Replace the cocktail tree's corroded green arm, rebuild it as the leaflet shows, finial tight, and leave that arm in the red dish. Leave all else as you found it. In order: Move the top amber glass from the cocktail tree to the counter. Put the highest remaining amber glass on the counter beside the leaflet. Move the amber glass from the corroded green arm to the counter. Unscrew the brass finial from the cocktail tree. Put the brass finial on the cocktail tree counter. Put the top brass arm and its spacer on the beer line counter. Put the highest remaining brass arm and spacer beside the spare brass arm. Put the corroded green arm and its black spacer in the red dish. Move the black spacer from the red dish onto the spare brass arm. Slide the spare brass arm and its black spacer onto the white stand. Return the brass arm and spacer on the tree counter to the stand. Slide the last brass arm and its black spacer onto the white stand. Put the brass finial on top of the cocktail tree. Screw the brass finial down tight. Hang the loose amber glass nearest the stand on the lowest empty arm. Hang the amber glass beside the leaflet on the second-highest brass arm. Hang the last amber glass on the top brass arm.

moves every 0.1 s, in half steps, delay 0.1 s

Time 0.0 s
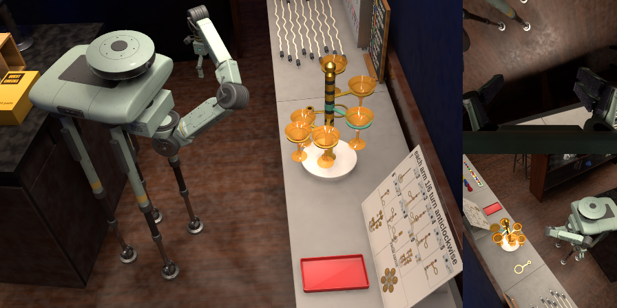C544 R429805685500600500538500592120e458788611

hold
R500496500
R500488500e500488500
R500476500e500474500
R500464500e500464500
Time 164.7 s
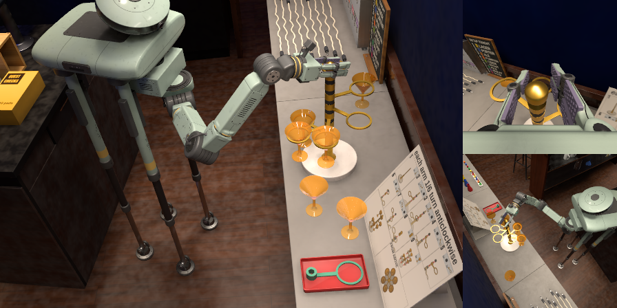C544 R546733569588531537539500408040e433782541

hold
R496502508
R489504518
R477502509
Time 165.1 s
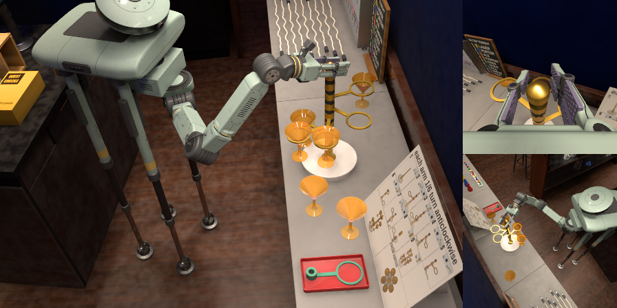C544 R545733570588531537539500408040e432783541

R467500492
R459498488
R462498488
R480498483
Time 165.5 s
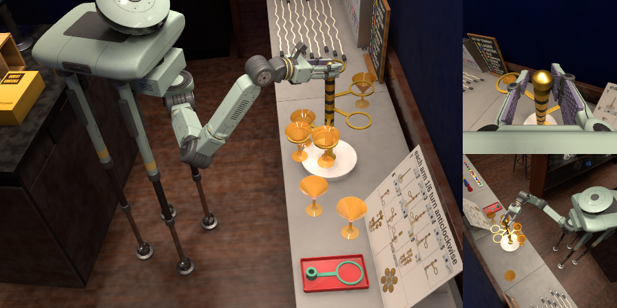C544 R538734568588530537539500408040e427785539

R500498480
R521500492
R535502507
R541502512
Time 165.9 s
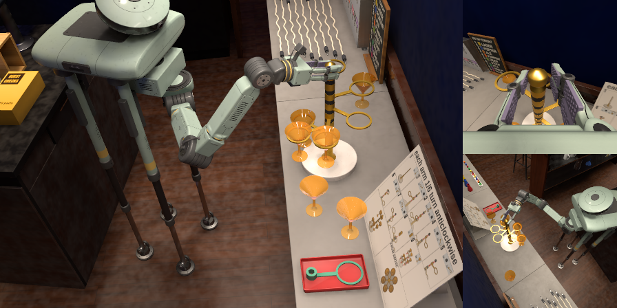C544 R541733567587531538540500408040e430784540

R538502515
R520502517
R498500521
R477498509
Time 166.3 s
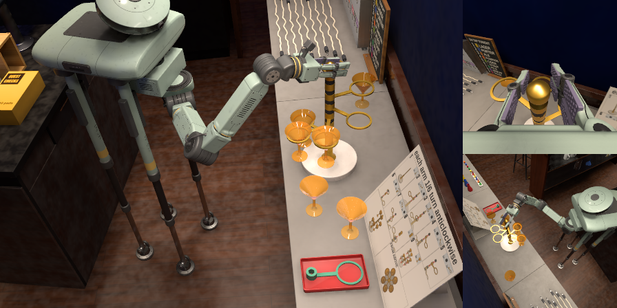C544 R545734571588531537539500408040e432783541

R465500493e481510491
R459500488e479512491
R462498488e477510492
R477498482e489504495
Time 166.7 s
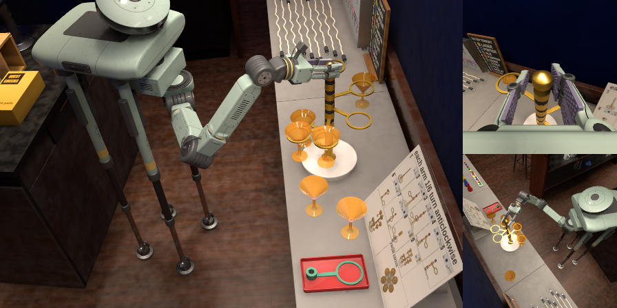C544 R538734568588531537539500408040e428785539

R500498480
R520500490
R535502507
R541502512
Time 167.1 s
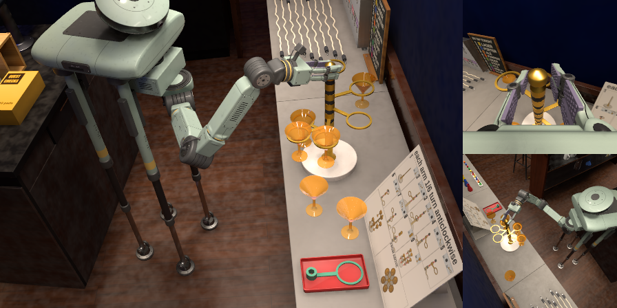C544 R542733567587531538540500408040e430784540

R538502515
R520502517
R500500520
R478498511
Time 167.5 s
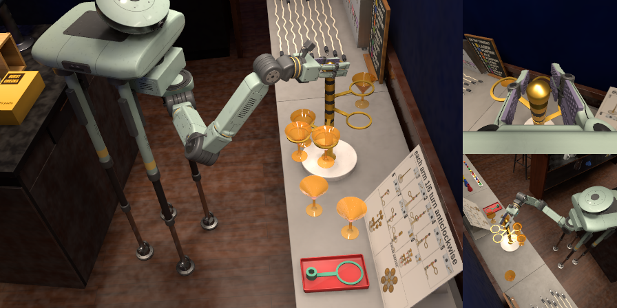C544 R545734570587531537539500408040e433783541

R465498493
R459498488
R460498489
R474498494
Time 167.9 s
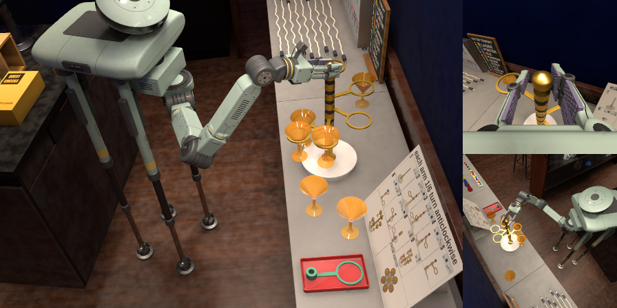C544 R538734568588531537539500408040e428785539

R487498499
hold
hold
R502498503
R512496503
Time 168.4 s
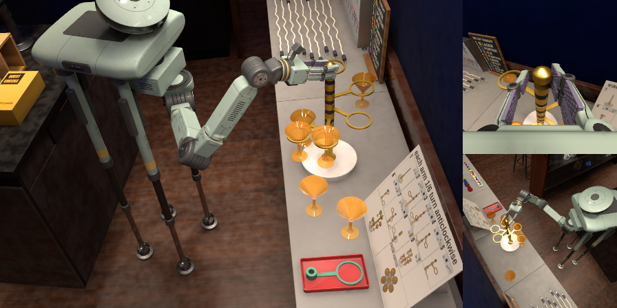C544 R537734567588531537539500408040e427785539

R517496503
R514498499
R509500499
hold
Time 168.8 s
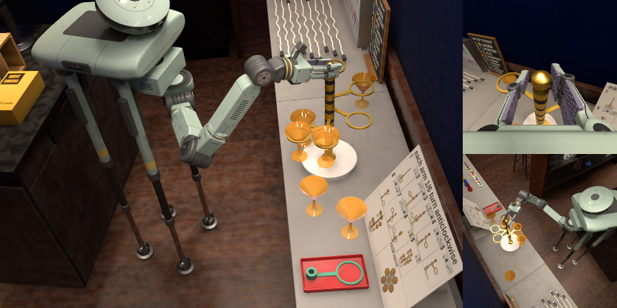C544 R540733568588531537539500408040e429784539

hold
hold
R500500500500500500460
hold
hold
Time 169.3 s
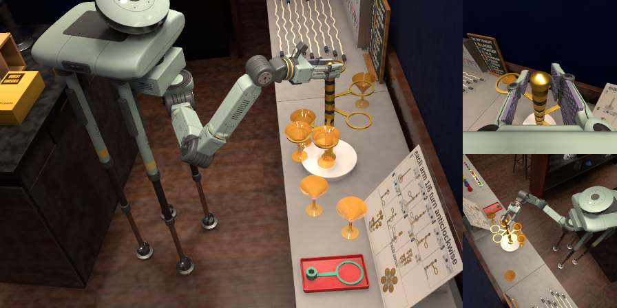C544 R540733567588531537539500408036e429784539

hold
hold
hold
hold
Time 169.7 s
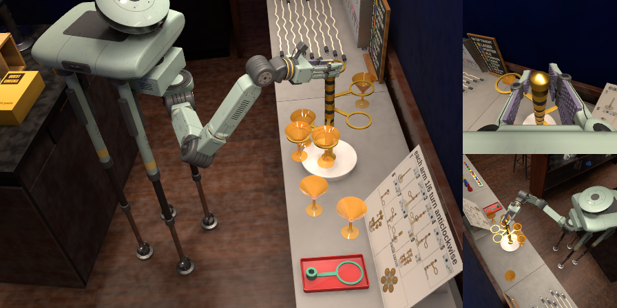C544 R540733567588531537539500408032e429784539

hold
R500500500500506500500
R499500498500516500500
R499500498498530501500
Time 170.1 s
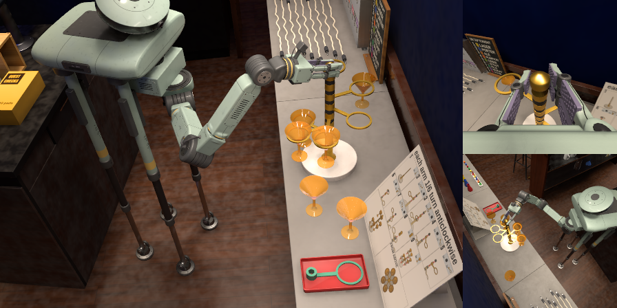C544 R540733567590531530531500405031e427783539

R499500498500544503500
R499500498500550500500e458448503
R499500498499554498500
R497500500498556501500
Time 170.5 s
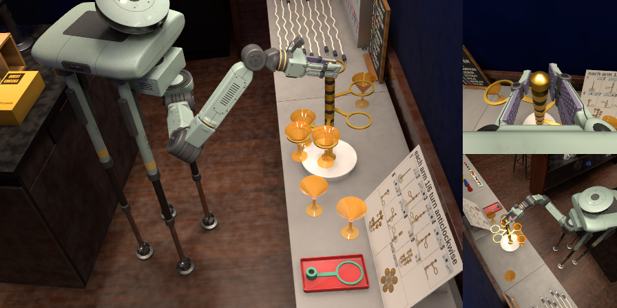C544 R540733567595531498498501400031e419772540

R498500501498556501500e500424527
R500500500498556501500e537448527
R500500500498556501500e573472529
R500500500498558501500e586480534
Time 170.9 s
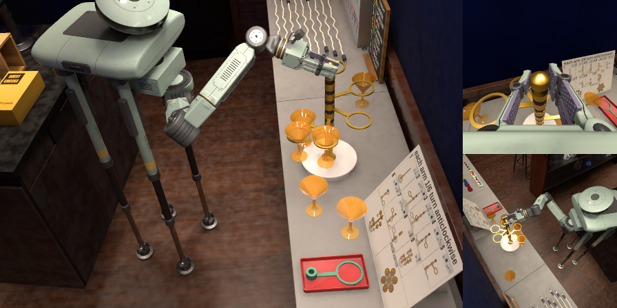C544 R540733567584531455453500412031e425761545

R498500501500558500500e577462545
R498498501500550500500
R498498501500534500500
R497498502500524500500
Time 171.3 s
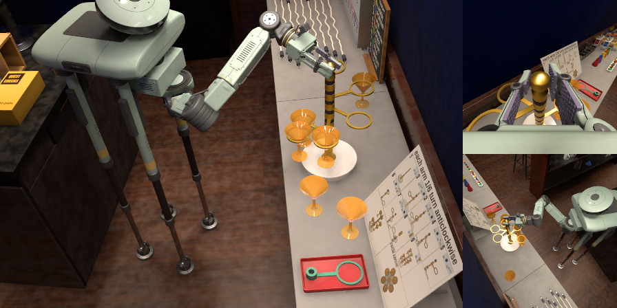C544 R540733566566531432428500430031e437753554

R497498502500520500500
R498498504500518500500
R498498504500514500500
R500498503501510502500
